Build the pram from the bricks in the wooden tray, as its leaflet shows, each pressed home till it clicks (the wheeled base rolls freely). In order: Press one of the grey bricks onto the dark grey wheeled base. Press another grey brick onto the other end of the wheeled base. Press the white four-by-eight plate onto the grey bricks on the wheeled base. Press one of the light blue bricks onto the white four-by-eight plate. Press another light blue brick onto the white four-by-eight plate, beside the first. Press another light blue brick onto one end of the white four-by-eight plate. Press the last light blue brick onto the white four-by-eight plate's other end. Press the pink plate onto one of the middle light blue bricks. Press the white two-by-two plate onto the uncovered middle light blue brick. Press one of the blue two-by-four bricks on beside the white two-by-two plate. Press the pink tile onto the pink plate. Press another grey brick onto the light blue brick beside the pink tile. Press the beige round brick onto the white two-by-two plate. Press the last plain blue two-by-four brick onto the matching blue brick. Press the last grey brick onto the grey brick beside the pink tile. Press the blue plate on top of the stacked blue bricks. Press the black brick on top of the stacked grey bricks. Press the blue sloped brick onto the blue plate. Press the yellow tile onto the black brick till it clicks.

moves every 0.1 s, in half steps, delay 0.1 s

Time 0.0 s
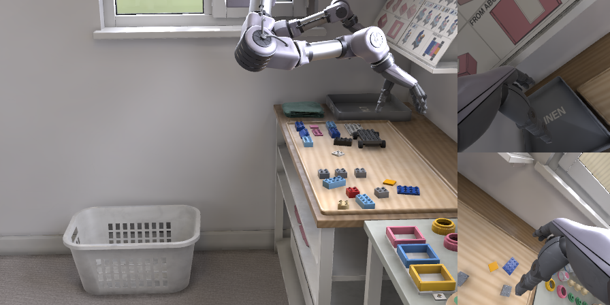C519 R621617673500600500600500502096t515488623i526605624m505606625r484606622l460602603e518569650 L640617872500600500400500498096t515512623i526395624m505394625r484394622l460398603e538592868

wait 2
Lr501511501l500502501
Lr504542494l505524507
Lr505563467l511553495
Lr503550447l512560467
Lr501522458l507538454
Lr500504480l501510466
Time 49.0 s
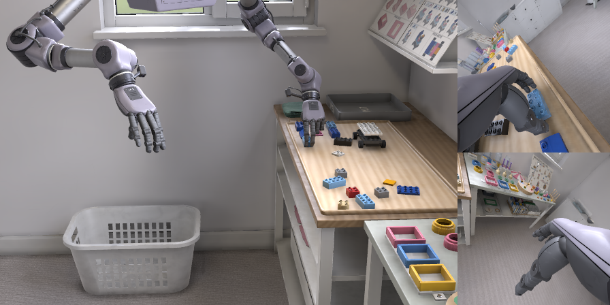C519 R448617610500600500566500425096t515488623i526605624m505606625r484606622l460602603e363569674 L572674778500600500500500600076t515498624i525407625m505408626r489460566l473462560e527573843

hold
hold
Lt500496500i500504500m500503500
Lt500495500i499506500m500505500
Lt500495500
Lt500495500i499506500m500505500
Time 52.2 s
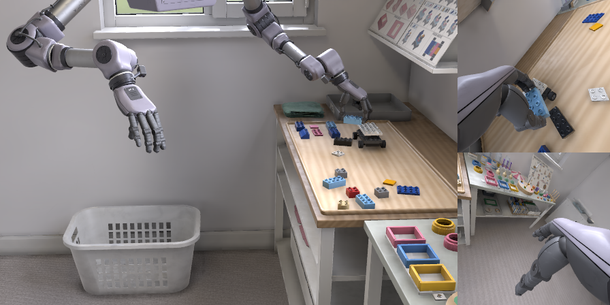C519 R448617610500600500566500425096t515488623i526605624m505606625r484606622l460602603e363569674 L613655775500600500407500538057t514489624i524417625m505417625r488458556l472461551e532577836

L547500497500462500500
L546504498500462500500
L541510498501466498500
L533518497503472499500
L521518497502482501500
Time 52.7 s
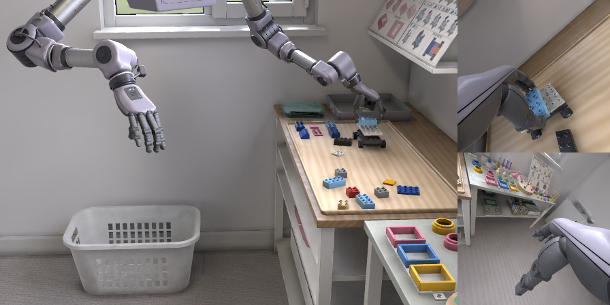C519 R448617610500600500566500425096t515488623i526605624m505606625r484606622l460602603e363569674 L625656775500600499400500505057t514489624i524417625m505417625r488458556l472461551e535586824

hold
L502502501501498498500
hold
hold
hold
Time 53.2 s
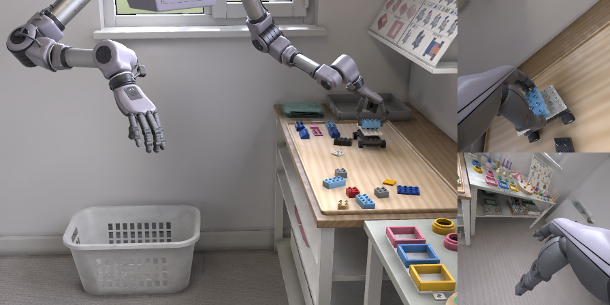C519 R448617610500600500566500425096t515488623i526605624m505606625r484606622l460602603e363569674 L627658774500600500400500499057t514489624i524417625m505417625r488458556l472461551e536588818

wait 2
L500504500496500500500
L503506499494500499500
hold
L503502499t507456487r500499500l500499499
L500504500
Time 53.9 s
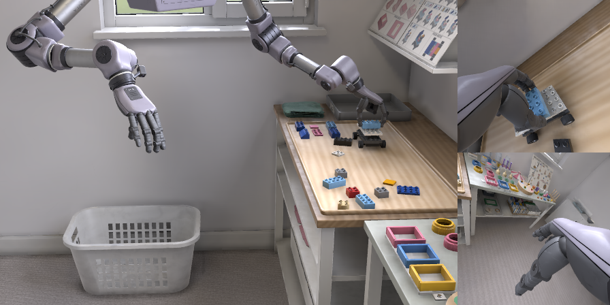C519 R448617610500600500566500425096t515488623i526605624m505606625r484606622l460602603e363569674 L627659774500600497400500499057t514489624i524417625m505417625r488458556l472461551e536588819

L500508500
L501508498
L503506499
L497512501t503456487
L493518501499500502500
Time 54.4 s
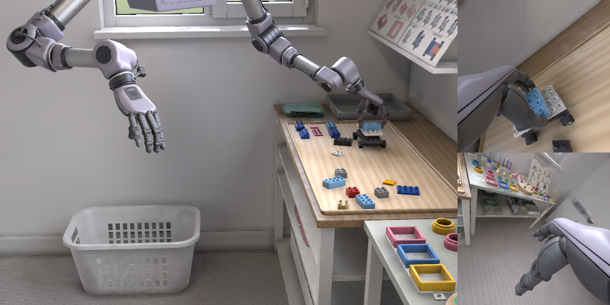C519 R448617610500600500566500425096t515488623i526605624m505606625r484606622l460602603e363569674 L628660774500600497400500499057t517490624i524418625m505418625r488457556l472460550e536589817

L488524501
L487530504
L486530506
L486530506
hold
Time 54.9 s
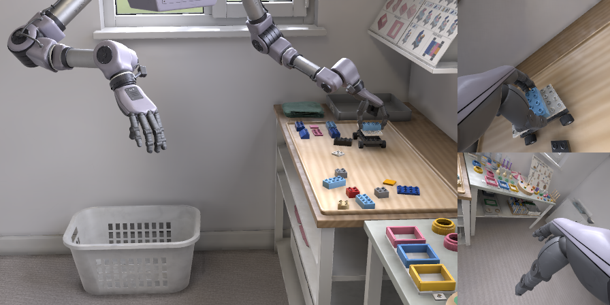C519 R448617610500600500566500425096t515488623i526605624m505606625r484606622l460602603e363569674 L627661774500600497400500499057t515489624i524418625m505417625r488457556l472460550e535589817

L487522504
hold
hold
L486526506
L484528505
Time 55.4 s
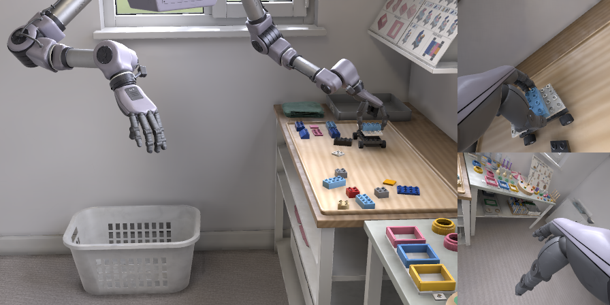C519 R448617610500600500566500425096t515488623i526605624m505606625r484606622l460602603e363569674 L627661773501600496400501500057t515490624i524418625m505418625r488457556l472460550e535590817

L484528505
L484526505
L492512507
L499498506501498503500
L501496503
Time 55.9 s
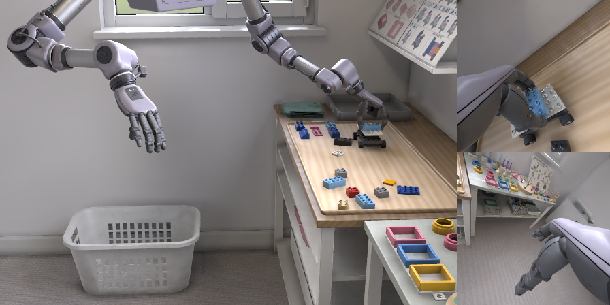C519 R448617610500600500566500425096t515488623i526605624m505606625r484606622l460602603e363569674 L627661774501600497400501499057t515490624i524418625m505418625r488457556l472460550e535589817

L500498500500500500500
hold
hold
hold
Lt502466493i499517498m500517497
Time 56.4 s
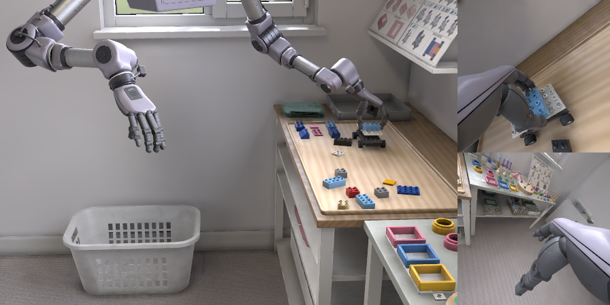C519 R448617610500600500566500425096t515488623i526605624m505606625r484606622l460602603e363569674 L627661774501600497400501499057t515490624i524418625m505418625r488457556l472460550e536589817

Lt501488499i500506500m500506499
Lt500501500i500499500m500500499
Lm500499500
Li500499500
Lt500499500i500499500m500499500
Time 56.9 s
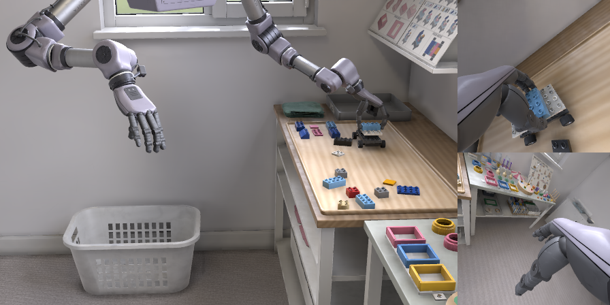C519 R448617610500600500566500425096t515488623i526605624m505606625r484606622l460602603e363569674 L627661774501600497400501499062t515493624i524416625m505416625r488457556l472460550e536589817

Lt500502500i500497500m500497500
Lt500506500i501494500m500493500r500501503l500501503
L502500501t501509500i501491500m500491500r500502506l500501504
Lt500506500r500503507l500501505
Lt500501500i500498500m500498500r500501506l500501505
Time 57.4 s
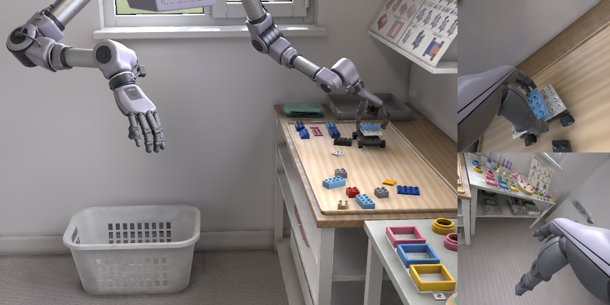C519 R448617610500600500566500425096t515488623i526605624m505606625r484606622l460602603e363569674 L628661774501600497400501499077t515499624i525408626m505408625r488459560l473461554e536589817

Lt500498500i500501500m500501500r500500504l500501504
Li500502500m500502500l500501503
Lm500502500l500501502
Lt500499500i500501500r500500501
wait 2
L500498500
L500494500
